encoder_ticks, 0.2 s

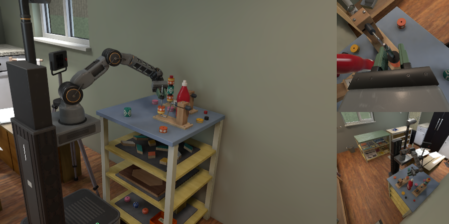R joints 17 46 72 -55 89 -58, 510 -296 1064, -48 -71 -51, -83 55 1, 28. Torso joints 532. Base. Camera -695 -1289 1527, 74 58 -35, 63 -78 6
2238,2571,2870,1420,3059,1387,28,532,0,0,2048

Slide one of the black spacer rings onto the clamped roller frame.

2238,2597,2880,1420,3037,1418,19,532,0,0,2048
